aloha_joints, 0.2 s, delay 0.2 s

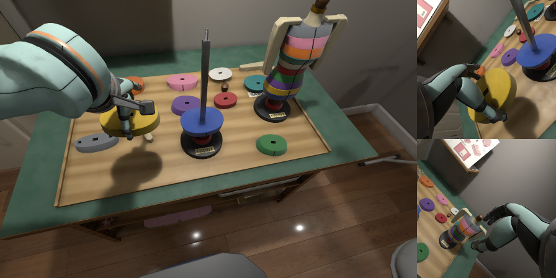R joints 55 103 14 106 139 -117 68, 421 -374 464, 17 1 -99, 98 8 17, 51, tips 13 8 104, 18 71 105, 3 71 105. L joints 93 51 -60 125 97 -114 120, 477 51 197, -1 0 -100, -99 16 1, 81, tips 13 9 102, 21 -115 88, 3 -87 107. Torso joints 166. Base. Head -14 43. Camera 189 -22 507, 53 -18 -83, -24 -97 6
[1.625, 0.882, -1.056, 2.177, 1.699, -1.996, 2.087, 1.00, 0.013, 0.009, 0.102, 0.021, -0.115, 0.088, 0.003, -0.087, 0.107, 0.965, 1.804, 0.248, 1.857, 2.424, -2.034, 1.179, 0.63, 0.013, 0.008, 0.104, 0.018, 0.071, 0.105, 0.003, 0.071, 0.105, 0.166, 0.000, 0.000, 0.000, -0.251, 0.749]

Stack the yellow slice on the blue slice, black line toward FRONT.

[1.865, 0.842, -1.010, 1.912, 1.918, -2.037, 1.966, 1.00, 0.013, -0.003, 0.105, 0.021, -0.117, 0.086, 0.004, -0.071, 0.108, 0.964, 1.802, 0.251, 1.856, 2.424, -2.036, 1.180, 0.63, 0.013, 0.008, 0.104, 0.018, 0.071, 0.105, 0.003, 0.072, 0.105, 0.166, 0.000, 0.000, 0.000, -0.251, 0.749]
